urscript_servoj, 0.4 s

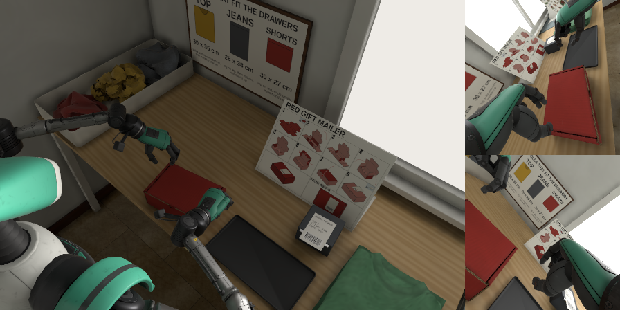R joints 42 65 -61 137 1 -71 68, 472 -183 944, 44 -13 -89, 90 12 43, 18, tips 15 21 124, 16 66 125, 6 43 74, -10 40 66, -21 39 59. L joints 78 46 -75 99 85 -55 -12, 526 70 955, 2 -3 -100, -49 87 -4, 40, tips 15 -19 124, 24 -74 125, 6 -74 125, -10 -40 66, -21 -39 60. Torso joints 272. Base. Camera -21 -493 1854, 57 31 -76, 49 -87 1
servoj([0.7403, 1.1396, -1.0579, 2.3963, 0.0107, -1.2384, 1.1885]) # right
rq_move(206) # right
set_thumb([0.015, 0.021, 0.124]) # right
set_index([0.016, 0.066, 0.125]) # right
set_middle([0.006, 0.043, 0.074]) # right
set_ring([-0.010, 0.040, 0.066]) # right
set_little([-0.021, 0.039, 0.059]) # right
servoj([1.3617, 0.7994, -1.3158, 1.7213, 1.4920, -0.9583, -0.2018]) # left
rq_move(149) # left
set_thumb([0.015, -0.019, 0.124]) # left
set_index([0.024, -0.074, 0.125]) # left
set_middle([0.006, -0.074, 0.125]) # left
set_ring([-0.010, -0.040, 0.066]) # left
set_little([-0.021, -0.039, 0.060]) # left
set_torso([0.272])
set_base([0.000, 0.000, 0.0000])

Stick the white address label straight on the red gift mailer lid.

servoj([0.6385, 1.3399, -1.0289, 2.3839, -0.1575, -1.1458, 1.3535]) # right
rq_move(212) # right
set_thumb([0.014, 0.025, 0.125]) # right
set_index([0.015, 0.069, 0.125]) # right
set_little([-0.021, 0.040, 0.060]) # right
servoj([1.3604, 0.8001, -1.3149, 1.7202, 1.4943, -0.9586, -0.2037]) # left
rq_move(148) # left
set_thumb([0.015, -0.019, 0.125]) # left
set_index([0.024, -0.075, 0.125]) # left
set_middle([0.006, -0.074, 0.126]) # left
set_ring([-0.010, -0.040, 0.067]) # left
set_little([-0.021, -0.038, 0.059]) # left
